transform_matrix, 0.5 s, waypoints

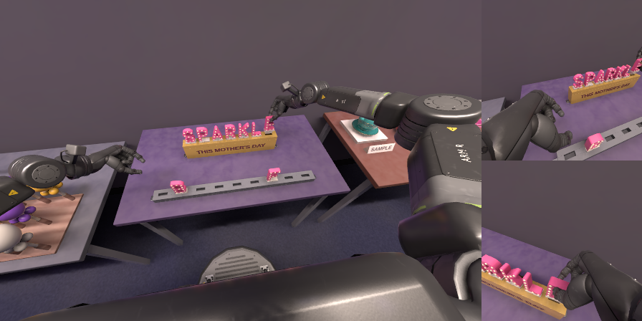R 648 -238 946, 0 42 -91, 100 0 0, 6, tips 16 32 124, 16 60 125, 7 45 62, -10 43 56, -22 42 50. L 445 290 954, 0 -57 -82, -100 0 0, 19, tips 15 -23 124, 15 -71 126, 7 -44 74, -10 -40 66, -22 -39 59. Base. Head -8 52. Camera 75 -10 1412, 59 -9 -80, -15 -99 0
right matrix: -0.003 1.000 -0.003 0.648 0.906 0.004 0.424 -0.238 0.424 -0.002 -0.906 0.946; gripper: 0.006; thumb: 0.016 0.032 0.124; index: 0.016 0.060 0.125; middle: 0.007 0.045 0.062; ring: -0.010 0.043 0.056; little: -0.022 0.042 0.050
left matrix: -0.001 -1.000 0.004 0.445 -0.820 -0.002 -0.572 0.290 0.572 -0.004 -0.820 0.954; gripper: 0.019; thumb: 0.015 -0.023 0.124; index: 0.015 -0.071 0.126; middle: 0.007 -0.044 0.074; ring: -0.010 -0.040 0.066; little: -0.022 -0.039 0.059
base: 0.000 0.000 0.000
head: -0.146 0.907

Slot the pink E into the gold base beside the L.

right matrix: 0.040 0.999 0.017 0.646 0.901 -0.044 0.431 -0.238 0.431 -0.002 -0.902 0.940; gripper: 0.000; thumb: 0.017 0.042 0.121; index: 0.018 0.049 0.122; ring: -0.010 0.044 0.056; little: -0.021 0.041 0.051
left matrix: -0.001 -1.000 0.004 0.445 -0.820 -0.001 -0.573 0.291 0.573 -0.004 -0.820 0.954; thumb: 0.015 -0.022 0.124; index: 0.015 -0.070 0.126; middle: 0.006 -0.043 0.073; ring: -0.010 -0.041 0.066; little: -0.021 -0.039 0.059
head: -0.144 0.906
